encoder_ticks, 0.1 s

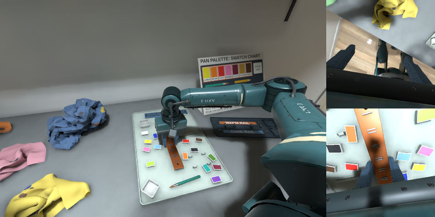R joints 82 58 -93 110 -98 82 -112, 424 -260 31, 0 0 -100, 27 96 0, 35. L joints -17 128 50 130 135 -86 61, 284 210 283, 0 0 -100, 0 -100 0, 110. Torso joints 334. Base. Head -30 36. Camera 105 -44 478, 70 -40 -59, -50 -87 0
2978,2712,991,3301,938,2986,775,35,1851,3503,2622,3522,3579,1072,2736,110,334,0,0,2048,1707,2458

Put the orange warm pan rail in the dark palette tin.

3001,2767,1014,3311,968,3018,811,25,1851,3504,2622,3522,3580,1072,2737,110,334,0,0,2048,1707,2458
